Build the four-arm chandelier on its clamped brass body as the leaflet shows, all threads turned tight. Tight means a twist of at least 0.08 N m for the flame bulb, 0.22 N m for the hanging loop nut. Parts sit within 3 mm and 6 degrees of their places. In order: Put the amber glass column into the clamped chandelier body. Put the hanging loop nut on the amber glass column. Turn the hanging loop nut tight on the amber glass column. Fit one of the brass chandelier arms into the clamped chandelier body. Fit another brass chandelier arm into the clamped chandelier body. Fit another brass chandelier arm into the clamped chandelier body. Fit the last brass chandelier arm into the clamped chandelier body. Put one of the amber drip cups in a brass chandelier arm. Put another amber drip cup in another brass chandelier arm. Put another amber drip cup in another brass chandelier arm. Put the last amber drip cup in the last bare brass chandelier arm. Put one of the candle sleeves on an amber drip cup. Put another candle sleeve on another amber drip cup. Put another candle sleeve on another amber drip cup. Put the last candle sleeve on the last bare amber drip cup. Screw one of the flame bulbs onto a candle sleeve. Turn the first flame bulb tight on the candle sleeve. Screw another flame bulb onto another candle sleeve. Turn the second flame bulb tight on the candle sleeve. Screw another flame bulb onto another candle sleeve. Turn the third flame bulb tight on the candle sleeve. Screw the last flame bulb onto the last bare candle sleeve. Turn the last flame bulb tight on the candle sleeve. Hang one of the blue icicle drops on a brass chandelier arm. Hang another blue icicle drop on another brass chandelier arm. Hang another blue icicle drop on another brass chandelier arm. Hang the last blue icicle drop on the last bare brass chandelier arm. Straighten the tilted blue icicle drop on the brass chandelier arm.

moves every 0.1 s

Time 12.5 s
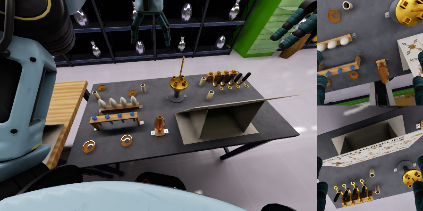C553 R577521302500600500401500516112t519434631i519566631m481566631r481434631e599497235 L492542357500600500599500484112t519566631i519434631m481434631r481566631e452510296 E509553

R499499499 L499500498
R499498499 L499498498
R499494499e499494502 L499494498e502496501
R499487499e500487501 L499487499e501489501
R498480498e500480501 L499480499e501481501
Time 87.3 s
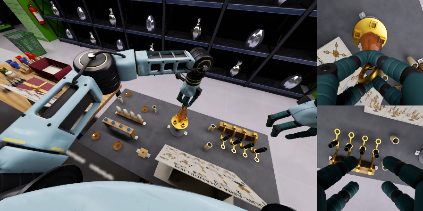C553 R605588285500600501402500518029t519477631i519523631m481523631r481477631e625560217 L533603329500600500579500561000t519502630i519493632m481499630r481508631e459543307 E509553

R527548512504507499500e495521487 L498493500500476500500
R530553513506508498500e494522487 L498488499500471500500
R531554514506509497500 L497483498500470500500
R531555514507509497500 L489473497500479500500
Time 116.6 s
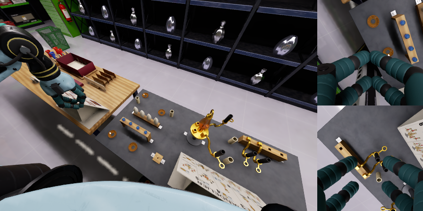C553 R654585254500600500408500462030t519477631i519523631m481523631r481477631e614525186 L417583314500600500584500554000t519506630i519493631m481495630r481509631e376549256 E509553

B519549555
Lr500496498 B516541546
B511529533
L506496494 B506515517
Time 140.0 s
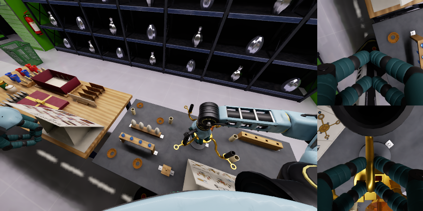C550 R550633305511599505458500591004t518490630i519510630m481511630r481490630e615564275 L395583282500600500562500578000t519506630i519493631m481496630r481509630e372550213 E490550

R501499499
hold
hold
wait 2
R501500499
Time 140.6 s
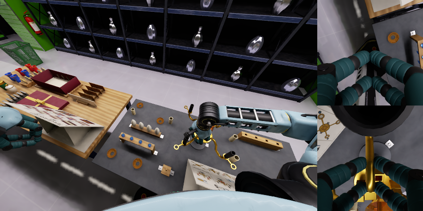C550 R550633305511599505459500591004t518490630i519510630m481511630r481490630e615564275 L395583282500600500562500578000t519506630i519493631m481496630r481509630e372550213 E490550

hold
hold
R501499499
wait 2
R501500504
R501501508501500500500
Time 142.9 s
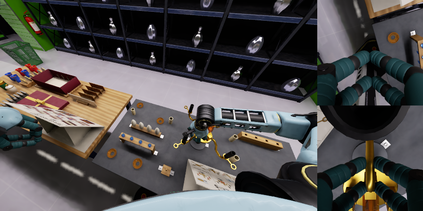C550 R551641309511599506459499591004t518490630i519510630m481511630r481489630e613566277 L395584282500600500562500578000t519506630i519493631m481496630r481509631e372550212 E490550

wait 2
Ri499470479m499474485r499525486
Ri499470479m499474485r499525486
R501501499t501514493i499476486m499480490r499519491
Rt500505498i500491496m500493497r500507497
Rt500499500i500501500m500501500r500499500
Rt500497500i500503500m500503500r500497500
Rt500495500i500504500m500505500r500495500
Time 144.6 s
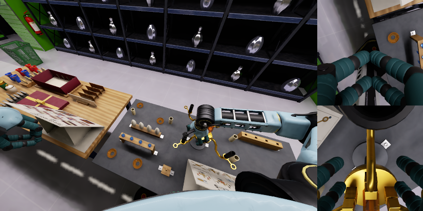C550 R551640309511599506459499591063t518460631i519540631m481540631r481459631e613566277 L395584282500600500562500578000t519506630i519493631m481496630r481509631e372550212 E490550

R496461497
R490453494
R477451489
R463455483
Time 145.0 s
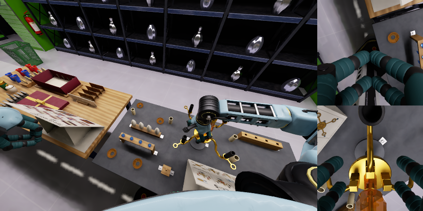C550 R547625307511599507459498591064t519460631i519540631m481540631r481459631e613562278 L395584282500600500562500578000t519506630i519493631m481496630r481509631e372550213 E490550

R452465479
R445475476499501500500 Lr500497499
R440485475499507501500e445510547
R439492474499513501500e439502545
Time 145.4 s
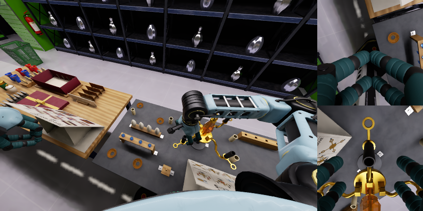C550 R529615300511599506461499592064t519460631i519540631m481540631r481459631e599565293 L395584282500600500562500578000t519506630i519493631m481496630r481509631e372550213 E490550

R441500476499518502500e439501537
R445505478499521502500e442497529
R450510480499523503500e448501520
R455512482500523503500
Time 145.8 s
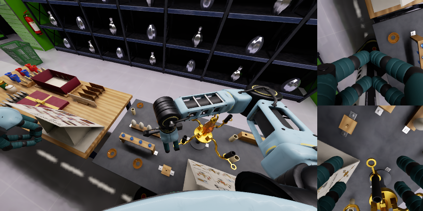C550 R508616292511599502484499599064t519460631i519540631m481540631r481459631e578565305 L395584282500600500562500578000t519506630i519493631m481496630r481509631e372550212 E490550

R459515484500523503500
R461518485500523504500
R463521487500524504500
R465522488500524504500
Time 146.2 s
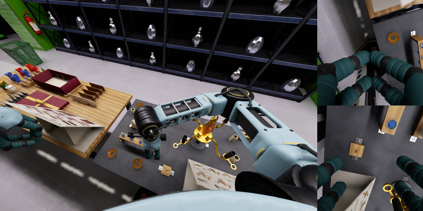C550 R494622287508600500513499599064t519460631i519540631m481540631r481459631e563570307 L395584282500600500562500578000t519506630i519493631m481496630r481509631e372550212 E490550

R466524489501524504500
R468527490501523503500
R470531490501523503500
R471534491501523503500
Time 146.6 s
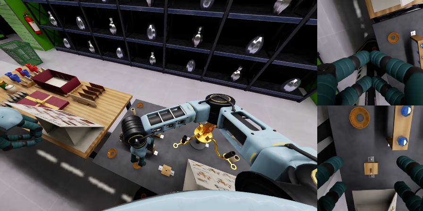C550 R481631283506600498541499591064t519460631i519540631m481540631r481459631e552577305 L396584282500600500562500578000t519506630i519493631m481496630r481509631e372550212 E490550

R473539493502523503500
R474543495502523504500
R478549497502523504500
R482552499502522503500
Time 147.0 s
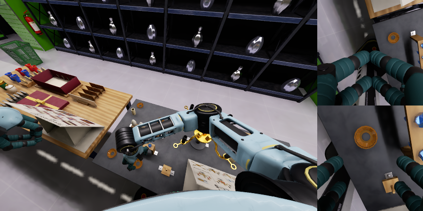C550 R472646282503600499565499576064t519460631i519540631m481540631r481459631e545585300 L396584282500600500562500578000t519506630i519493631m481496630r481509631e372550213 E490550

R488547501502517503500
R494537501502511502500
R498522501501506502500
hold
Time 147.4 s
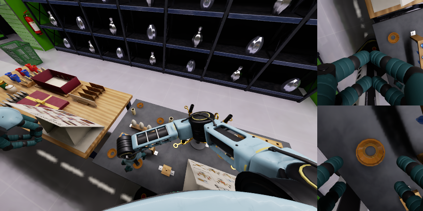C550 R468660282501600500577499564064t519460631i519540631m481540631r481459631e541590296 L396584282500600500562500578000t519506630i519493631m481496630r481509631e372550213 E490550

hold
hold
hold
R501509500t500505500i500495500m500495500r500505500
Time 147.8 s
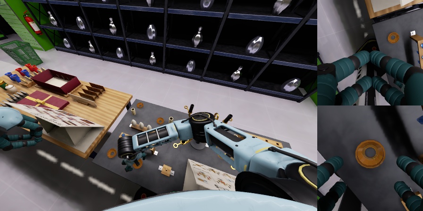C550 R468661282500600500577500564064t519460631i519540631m481540631r481459631e542591295 L396584282500600500562500578000t519506630i519493631m481496630r481509631e372550213 E490550

R501519500
R501527500t500501500i500499500m500499500r500501500
R501530500501500501500t500506499i500491499m500490499r500509499
R502529499t500501500i500499500m500499500r500501500
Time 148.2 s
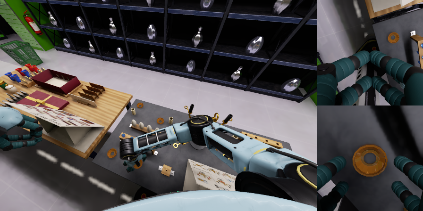C550 R468670282500600500577500564055t519464631i519536631m481536631r481464631e541593293 L396584282500600500562500578000t519506630i519493631m481496630r481509631e372550213 E490550

R501525499t500506499i500491499m500491499r500509499
R501520499t500499500i500502500m500502500r500498500
R501515500r500498500
Rm500504501
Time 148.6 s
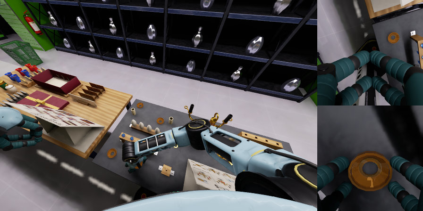C550 R468678283500600500577500564050t519466631i519533631m481533630r481467631e539596290 L396584282500600500562500578000t519506630i519493631m481496630r481509631e372550213 E490550

R501503499
hold
hold
hold
Rt500510500i500490500m500489500r500511500
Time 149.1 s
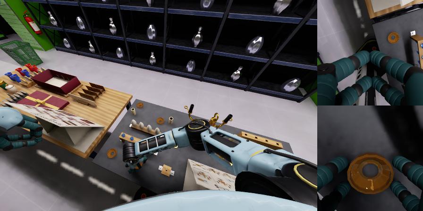C550 R468679282500600500577500564052t519466631i519534631m481535631r481465631e539596290 L396584282500600500562500578000t519506630i519493631m481496630r481509631e372550213 E490550

Rt500503500i500495500m500494500r500505500
Rt500503500m500496500
Rt500501500i500498500m500498500r500501500
Rt500506499i500493499m500493499r500507499
Rt500509498i500487497m500488497r500513497
R501493499t500510498i500485497m500486497r500514497e502501500
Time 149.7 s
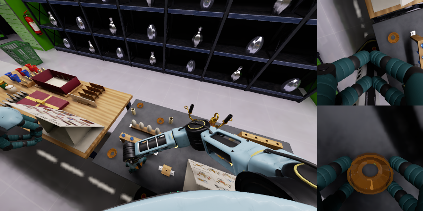C550 R468679282500600500577500564043t519471631i519530631m481529631r481471631e539596290 L396584282500600500562500578000t519506630i519493631m481496630r481509631e372550213 E490550

R501481497
R501466494500501500500
R501451491500504500500
R505442490500508500500
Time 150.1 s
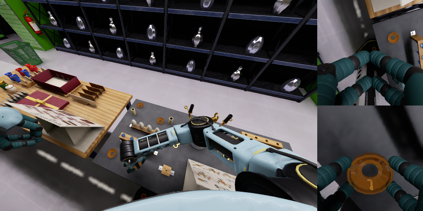C550 R468665280499600501579500561043t519471631i519530631m481528631r481472631e542594293 L396584282500600500562500578000t519506630i519493631m481496630r481509631e372550213 E490550

R510438493499511499500
R517438500499512499500
R523439506499514499500
R528442512500515499500
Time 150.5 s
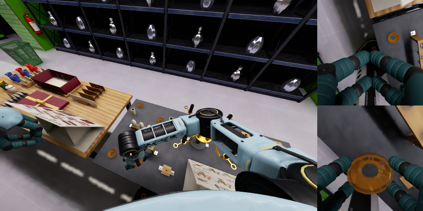C550 R474643281499600500588501548043t519471631i519530631m481528631r481472631e548588299 L396584282500600500562500578000t519506630i519493631m481496630r481509631e372550213 E490550

R532445516500516499500e528485512
R536448520499517499500e530484510
R539451523499518499500e535474513
R541454526499519498500e537469512
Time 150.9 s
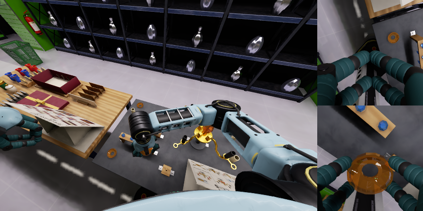C550 R486625288498600500596501529043t519471631i519530631m481528631r481472631e560581303 L396583282500600500562500578000t519506630i519493631m481496630r481509631e372550213 E490550

R543457527499520498500e540462510
R545459528499521498500e544466504
R546462530499521499500e546470498
R548465531499521499500
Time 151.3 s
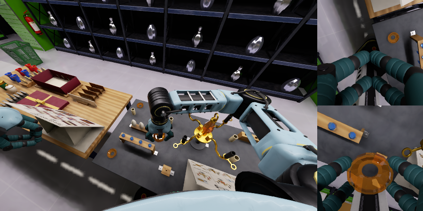C550 R502611298499600500600501504043t519471631i519530631m481528631r481472631e575569305 L395584282500600500562500578000t519506630i519493631m481496630r481509631e372550212 E490550

R549467531499521499500
R551470532500522499500
R552472532500522499500
R553475532500522499500
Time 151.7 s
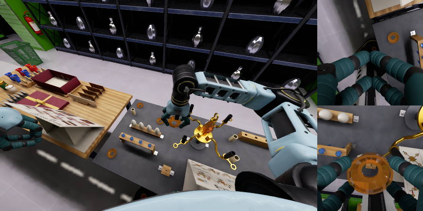C550 R519601310499600499597501477043t519471631i519530631m481528631r481472631e592563299 L395584282500600500562500578000t519506630i519493631m481496630r481509631e372550212 E490550

R554477532499522499500
R555480532499521500500
R557483531500521500500
R559486530500521500500
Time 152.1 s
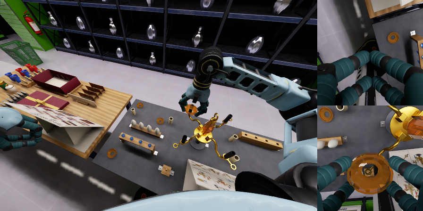C550 R539594321498600499588501453043t519471631i519530631m481528631r481472631e604558290 L395584282500600500562500578000t519506630i519493631m481496630r481509631e372550212 E490550

R560489528500521499500
R561493527500520499500
R561497525500519499500
R562502521500518499500
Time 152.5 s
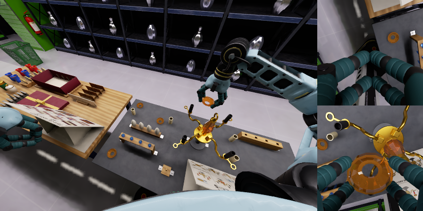C550 R560592331498600498574500433043t519471631i519530631m481528631r481472631e612556280 L395584282500600500562500578000t519506630i519493631m481496630r481509631e372550212 E490550

R564507517500517499500 Lm500504499
R564513511500516500500
R562520505501515500500 Lr500496498
R558526497501514499500
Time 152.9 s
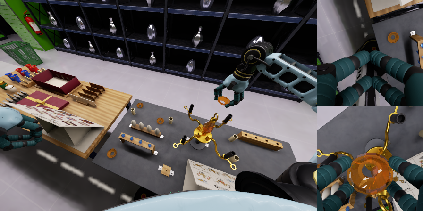C550 R582597335497600499559501420043t519471631i519530631m481528631r481472631e618554270 L395584282500600500562500578000t519506630i519493631m481496631r481509631e372550212 E490550

R553530490501512499500
R543529486500509499500
R530523486500507499500
R517515489
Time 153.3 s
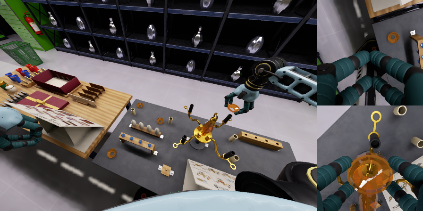C550 R596607331498600499550500413043t519471631i519530631m481528631r481472631e622551260 L395584282500600500562500578000t519506630i519493631m481496631r481509630e371550213 E490550

R507507494 Lm500503498
R502502497
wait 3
Lr500497499
hold
hold
R499499498
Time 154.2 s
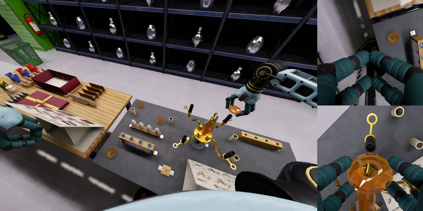C550 R597608330498600499549500413043t519471631i519530631m481528631r481472631e623551258 L395584282500600500562500578000t519506630i519493631m481496630r481509630e372550212 E490550

hold
hold
R500500499
hold
R500501500
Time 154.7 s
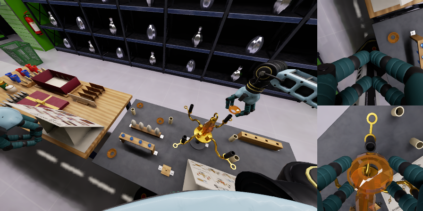C550 R597608330498600499549500413043t519471631i519530631m481528631r481472631e623551258 L395584282500600500562500578000t519506630i519493631m481496630r481509630e372550213 E490550

R504507501
R508515503
R511522504
R510524504501500499500
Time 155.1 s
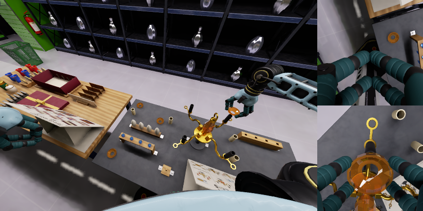C550 R600614332498600498550500413043t519471631i519530631m481528631r481472631e623551259 L395584282500600500562500578000t519506630i519493631m481496630r481509630e372550213 E490550

R507521502
R503518500
R500517499
R499519499
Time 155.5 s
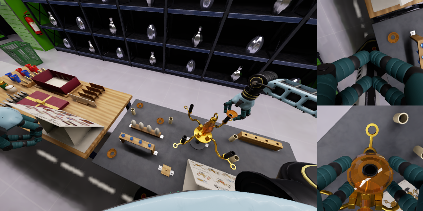C550 R601621332499600499549500413043t519471631i519530631m481528631r481472631e622552260 L395584282500600500562500578000t519506630i519493631m481496630r481509630e372550212 E490550

R499525499
R499530499
R500531498
R500528498
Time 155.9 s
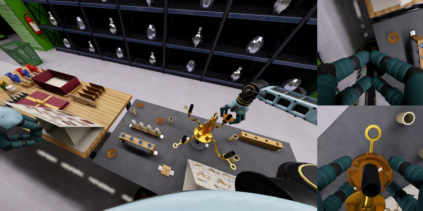C550 R601632332499600499549499413043t519471631i519530631m481528631r481472631e622555262 L395584282500600500562500578000t519506630i519493631m481496630r481509630e372550212 E490550

R499521498
R499513499
R499506499
R500502499
